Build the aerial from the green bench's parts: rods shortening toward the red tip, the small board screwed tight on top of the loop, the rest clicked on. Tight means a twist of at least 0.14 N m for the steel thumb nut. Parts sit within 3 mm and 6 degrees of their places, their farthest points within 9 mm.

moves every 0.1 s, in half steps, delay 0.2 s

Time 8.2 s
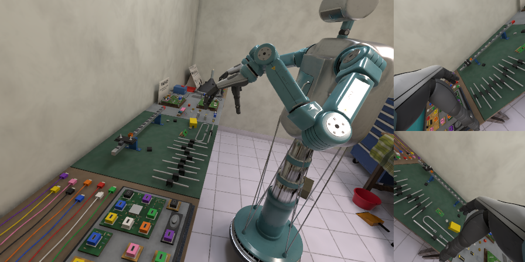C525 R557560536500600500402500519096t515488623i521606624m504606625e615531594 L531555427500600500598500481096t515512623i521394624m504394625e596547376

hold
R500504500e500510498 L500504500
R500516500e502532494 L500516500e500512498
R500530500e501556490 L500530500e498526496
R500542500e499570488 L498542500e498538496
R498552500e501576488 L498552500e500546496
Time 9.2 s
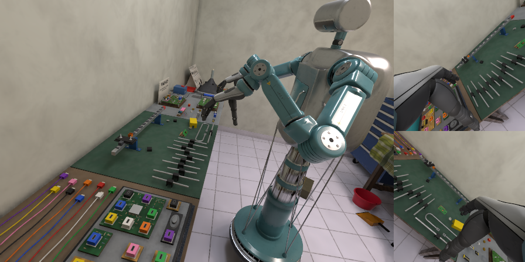C525 R557574536500600500402500519096t515488623i521606624m504606625e615553591 L531570427500600500598500481096t515512623i521394624m504394625e596559375

R500542500e495558492 L500542500e496540496
R500542500e495558492 L500542500e494540496
R500544500e493560492 L500542500e494542496
R500544500e493562492 L500544500e494544496
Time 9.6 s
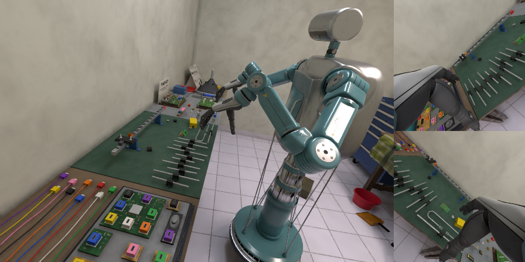C525 R557583537500600500402500519096t515488623i521606624m504606625e614565590 L531579427500600500598500481096t515512623i521394624m504394625e595568374

R500546500e495566490 L500546500e496544496
R500542500e495566486 L500542500e496540494
R502532498e491562485 L502532500e492534495
R502518498e489548485 L502518500e490524495
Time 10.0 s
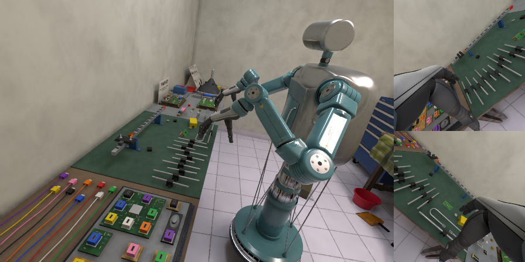C525 R557593537500600500402500519096t515488623i521606624m504606625e614579588 L531588427500600500598500481096t515512623i521394624m504394625e594577373

R500506500e495526488 L500506500e494508496
hold
hold
hold
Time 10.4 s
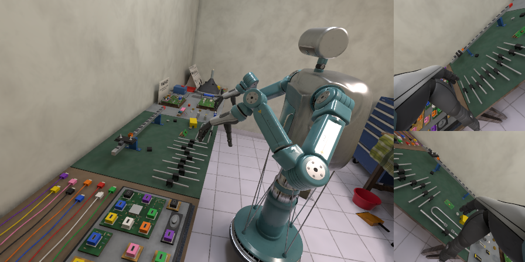C525 R557595536500600500402500519096t515488623i521606624m504606625e612585586 L531590427500600500598500481096t515512623i521394624m504394625e593580372

L500502500
hold
B504503493
B511507481
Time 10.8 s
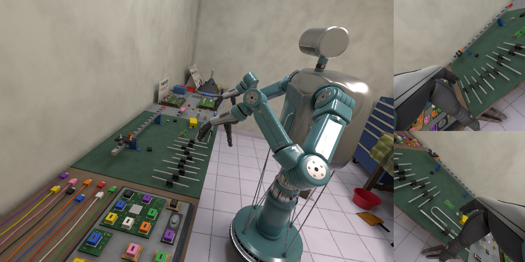C525 R557595536500600500402500519096t515488623i521606624m504606625e612585586 L531590427500600500598500481096t515512623i521394624m504394625e593579372

B520512467
B529517454
B536521442
B541523434
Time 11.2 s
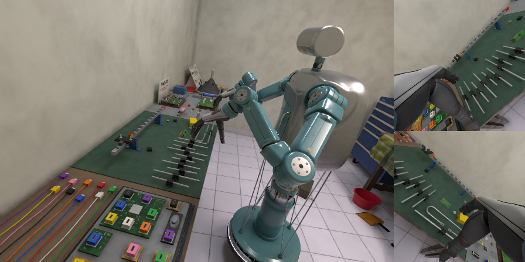C525 R554595542500600500404500528096t515488623i521606624m504606625e613585586 L518590436500600500596500472096t515512623i521394624m504394625e575579376

B544525429
B545525427
B544525428
B542524432
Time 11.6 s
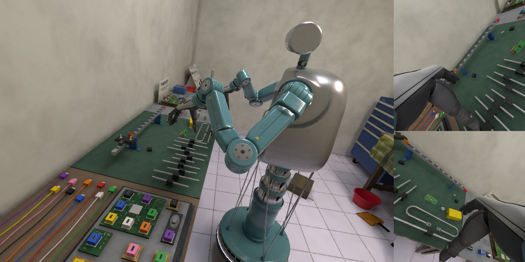C525 R548595557500600500412500548096t515488623i521606624m504606625e616585587 L491590460500600500588500452096t515512623i521394624m504394625e534579389

B537521439
B531518448
B524514460
B516510473
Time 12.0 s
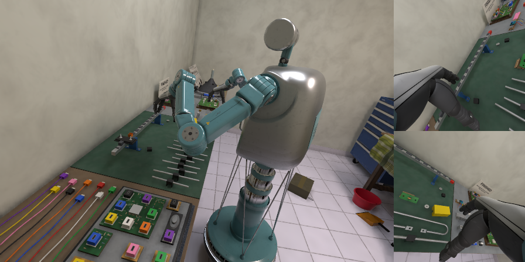C525 R546595570500600500423500563096t515488623i521606624m504606625e618585587 L472590486500600500577500437096t515512623i521394624m504394625e501579408

B507504488
hold
hold
hold
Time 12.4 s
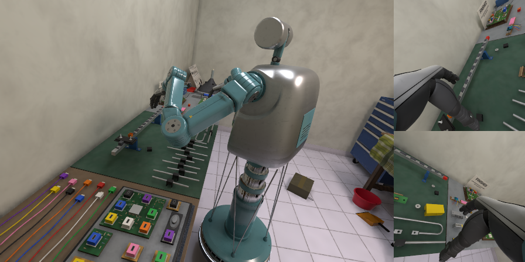C525 R546595574500600500426500567096t515488623i521606624m504606625e619585587 L468590493500600500574500433096t515512623i521394624m504394625e493579415

hold
hold
hold
hold
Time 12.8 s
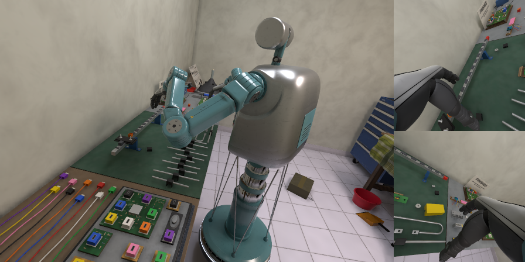C525 R546595574500600500426500567096t515488623i521606624m504606625e619585587 L468590493500600500574500433096t515512623i521394624m504394625e493579414

Li499500500m500504500
Li498500500m500524497
Li496500500m501550480
Li495500500m502554456
Lm501533457
Lm501511475
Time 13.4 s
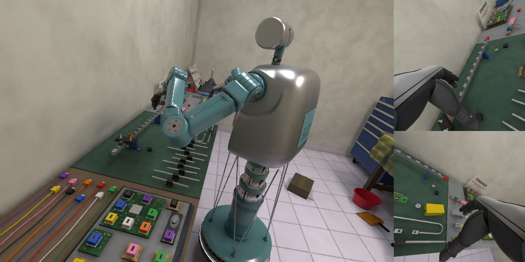C525 R546595574500600500426500567096t515488623i521606624m504606625e619585587 L468590493500600500574500433083t515512623i518395624m505435613e493579414

Lm501503492
Lm500501495
Lt500499501i500503501m500500496
L499514498496506505500t500493501i500508501
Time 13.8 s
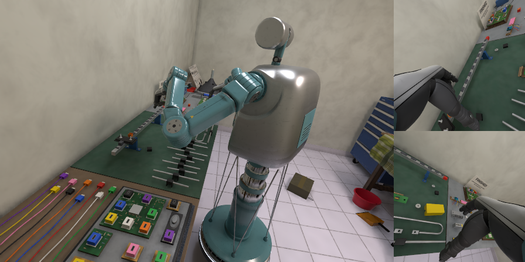C525 R546595574500600500426500567096t515488623i521606624m504606625e619585587 L468590493500600500574500433071t515512623i515396624m506457578e493579414

L498530494494512512500t500488502i500513501
L496546491491518518500t500486501
L495556486488522521500
L495562486484524523500i500506499
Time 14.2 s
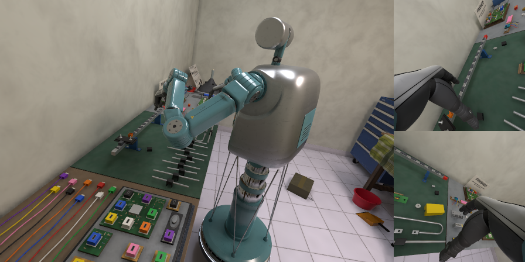C525 R546595574500600500426500567096t515488623i521606624m504606625e619585587 L468594492494600497570502429057t515504625i515409627m506456575e495580411

L494562487486524525500t500496498i500510499
L494562487487524524500t500491500i500510500
L495562486487524524500t500488500i500512500
L495562486487522524500t500488500i500505500
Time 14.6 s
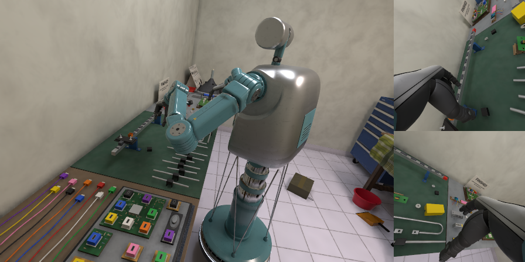C525 R546595574500600500426500567096t515488623i521606624m504606625e619585587 L466605490479597490558504419045t515496624i515416625m506456575e498580405

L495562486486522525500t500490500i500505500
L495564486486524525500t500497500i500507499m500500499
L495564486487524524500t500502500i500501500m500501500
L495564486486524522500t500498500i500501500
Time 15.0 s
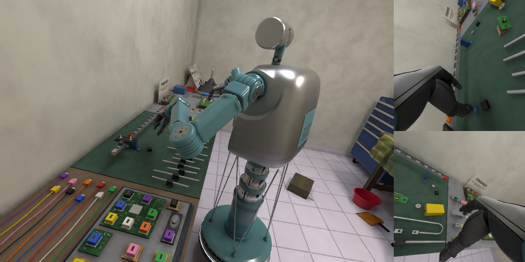C525 R546595574500600500426500567096t515488623i521606624m504606625e619585587 L464620486458590485541504409025t515481624i516426625m506456574e503580399

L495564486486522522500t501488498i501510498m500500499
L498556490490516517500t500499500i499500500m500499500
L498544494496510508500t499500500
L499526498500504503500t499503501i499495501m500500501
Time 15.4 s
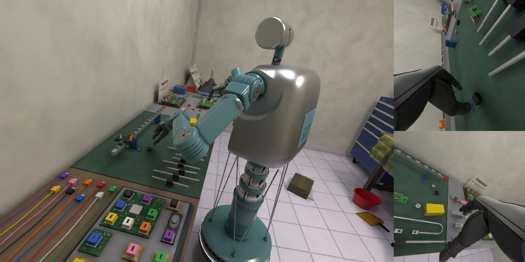C525 R546595574500600500426500567096t515488623i521606624m504606625e619585587 L462632483442580485525501403015t516475624i516433624m506457574e507582396

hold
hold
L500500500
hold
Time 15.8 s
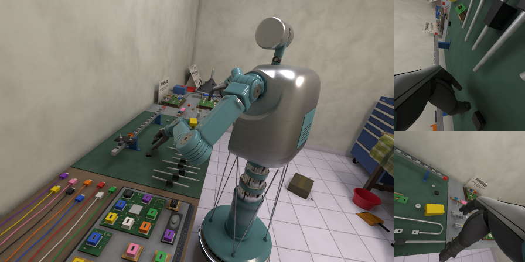C525 R546595574500600500426500567096t515488623i521606624m504606625e619585587 L462637483440579486523500403021t515478625i515429625m506456574e509583396

hold
L500494483500496500500
L502488464500490500500
L505486451498488501500
L505488448498486501500
L501502460500490500500
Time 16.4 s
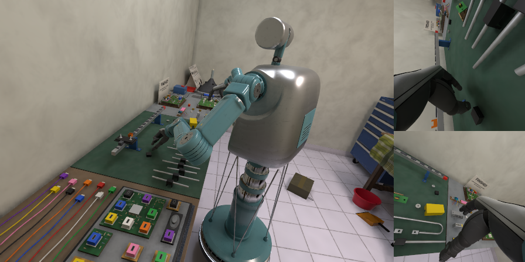C525 R546595574500600500426500567096t515488623i521606624m504606625e619585587 L462636479441579484526500403021t515478625i515429625m506456574e509581394

L500514478500494500500
L500514493
hold
L502502499
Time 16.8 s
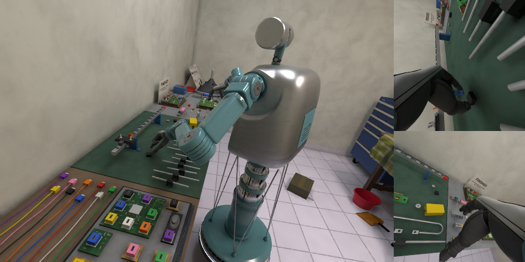C525 R546595574500600500426500567096t515488623i521606624m504606625e619585587 L463636471442579480533500406021t515478625i515429625m506456574e511578389

hold
hold
hold
L491512497
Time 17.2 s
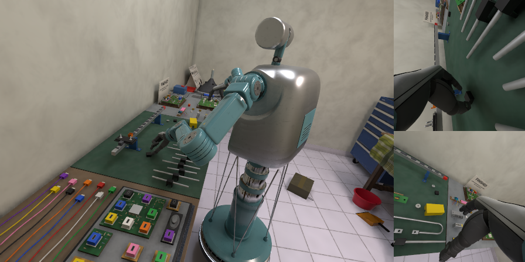C525 R546595574500600500426500567096t515488623i521606624m504606625e619585587 L463637471442579480533500406021t515478625i515429625m506456574e511578389

L483522493501502502500
L480526492
L484524494
L489514498
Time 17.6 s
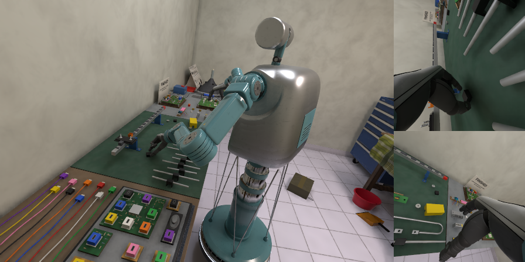C525 R546595574500600500426500567096t515488623i521606624m504606625e619585587 L461640470441578480532500405021t515478625i515429625m506456574e512578389

hold
hold
Lt500495500i500503500
Lt501493500i500505500
L500502500t501493500i500505500
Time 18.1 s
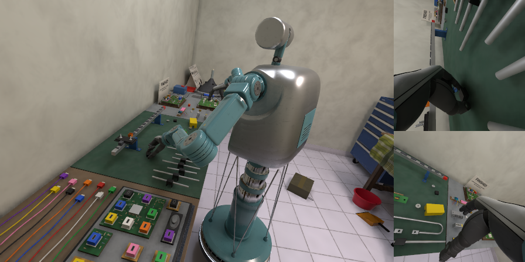C525 R546595574500600500426500567096t515488623i521606624m504606625e619585587 L459642469441578480532500405020t514478625i515429625m506457574e512579390

Lt501494500i500505500
Lt501494500i500505500
Lt501494500i500506500
Lt502493498i501506498
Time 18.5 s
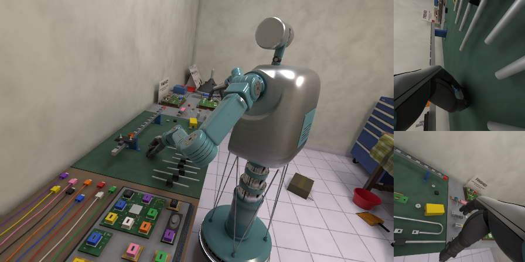C525 R546595574500600500426500567096t515488623i521606624m504606625e619585587 L459642469441578480532500405012t514472625i515434626m506457574e512579390

Lt503482494i503516494m500500497
Lt504473489i505525489
Lt504471488i505527489m500500497
L502500499m500500497
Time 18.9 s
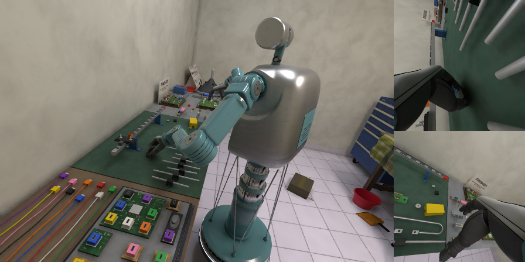C525 R546595574500600500426500567096t515488623i521606624m504606625e619585587 L459642469441578480532501405008t515469624i517436625m506456572e512579390

L498482497503500498500m500500497
L493456493505496494500t503479493i504521493m500500497
L483430480514490488500t502487496i503514496m500500497
L477416470521486481500t501488496i502513496m500500497e460384467
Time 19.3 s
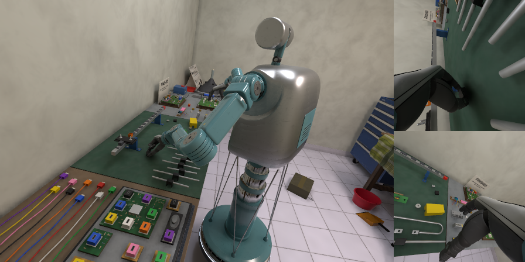C525 R546595574500600500426500567096t515488623i521606624m504606625e619585587 L458638469443580481533502406008t515469624i515435625m506456569e510575388

L476422473522486480500m500500497
L479438480519488482500t502484495i502516495m500500497e485416481
L483448483519488485500t502480493i503520493
L477448474520486483500t502486496i502514496m500499498
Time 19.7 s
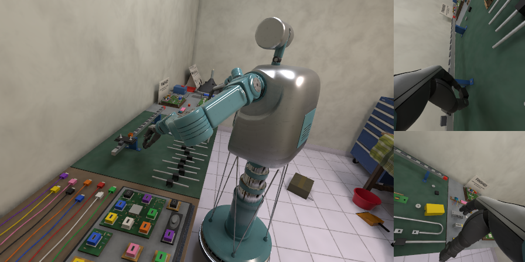C525 R546595574500600500426500567096t515488623i521606624m504606625e619585587 L454623464455589489542510410009t514470624i515435625m506456565e504554383

L472450466523484481500t502487497i502513497
L468458464526482477500m500499499e542514476
L468466464527482476500i502513496e537524484
L469476466527482476500e529522489
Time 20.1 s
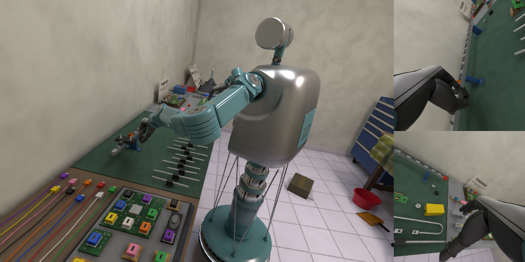C525 R546595574500600500426500567096t515488623i521606624m504606625e619585588 L450614458469595500554517417010t515470624i515435626m506455563e512554377

L470486465527482476500t501487496e523522494
L470494465528480478500
L470498465528480478500
L472504466527482476500
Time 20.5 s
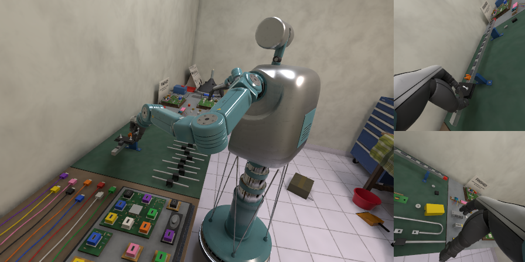C525 R546595574500600500426500567096t515488623i521606624m504606625e619585587 L445610452483598514565522428010t515470624i515436625m506455563e516557376

L472506466527482476500
L472508466527482476500
L470508465527482476500
L470508465527482476500
